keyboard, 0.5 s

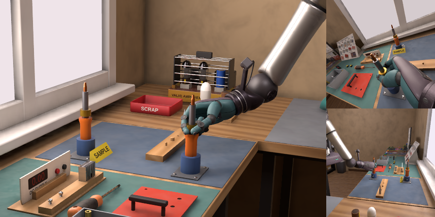R 83 363 1219, -34 46 -82, -93 -1 37, 0, tips 19 48 121, 16 66 124, 7 50 65, -10 42 56, -22 42 51. Camera 471, 1 25 97, 100 -2 0

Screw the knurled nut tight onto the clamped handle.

> a15 r1 w1 k1 e30
